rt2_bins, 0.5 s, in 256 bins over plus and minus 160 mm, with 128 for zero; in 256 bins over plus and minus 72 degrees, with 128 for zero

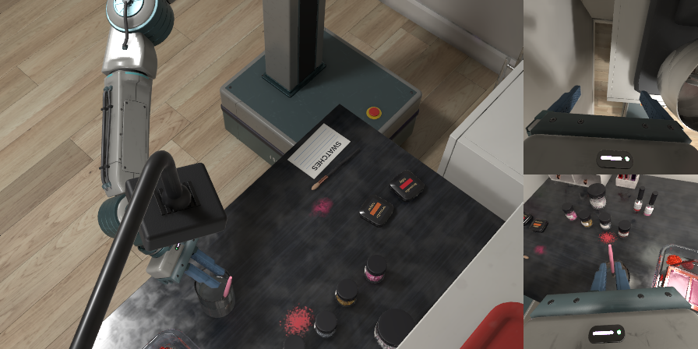R 440 -823 127, 64 28 -72, 41 -91 1, 15. L 685 463 228, 0 0 -100, 0 -100 0, 110. Camera 859 -1071 1280, -38 34 -86, 72 69 -4

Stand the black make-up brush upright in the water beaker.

0 125 200 122 104 169 158 214 128 128 128 128 128 128 0
